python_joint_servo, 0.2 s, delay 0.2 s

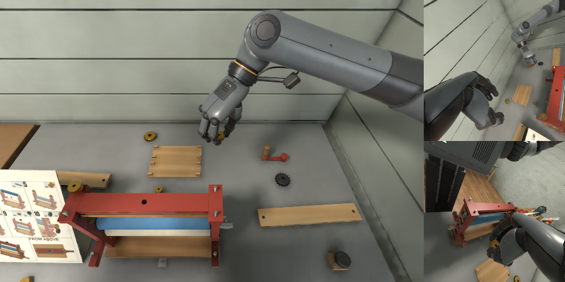R joints 71 56 -55 112 121 -79 -57, 446 -23 310, 1 1 -100, -59 81 0, 14, tips 17 32 123, 25 62 124, 6 65 125, -14 43 56. L joints 90 130 -47 119 140 -83 -8, 371 350 586, 1 -1 -100, -82 57 -1, 37, tips 16 -20 123, 26 -73 125, 6 -74 124, -13 -40 67. Torso joints 688. Base. Head 0 50. Camera 127 0 677, 64 0 -77, 0 -100 0
right.servo_j([1.247, 0.971, -0.963, 1.954, 2.116, -1.376, -0.987])
right.gripper.move(0.014)
right.move_thumb(0.017, 0.032, 0.123)
right.move_index(0.025, 0.062, 0.124)
right.move_middle(0.006, 0.065, 0.125)
right.move_ring(-0.014, 0.043, 0.056)
left.servo_j([1.569, 2.264, -0.814, 2.075, 2.439, -1.456, -0.143])
left.gripper.move(0.037)
left.move_thumb(0.016, -0.020, 0.123)
left.move_index(0.026, -0.073, 0.125)
left.move_middle(0.006, -0.074, 0.124)
left.move_ring(-0.013, -0.040, 0.067)
torso.move(0.688)
base.move(0.000, 0.000, 0.000)
head.move(-0.002, 0.881)

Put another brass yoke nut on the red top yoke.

right.servo_j([1.301, 0.928, -0.881, 1.988, 2.246, -1.552, -1.085])
right.gripper.move(0.000)
right.move_thumb(0.019, 0.060, 0.111)
right.move_index(0.024, 0.052, 0.121)
right.move_middle(0.006, 0.047, 0.116)
right.move_ring(-0.013, 0.043, 0.056)
left.servo_j([1.569, 2.263, -0.814, 2.074, 2.439, -1.456, -0.143])
left.move_thumb(0.016, -0.021, 0.123)
left.move_index(0.026, -0.073, 0.124)
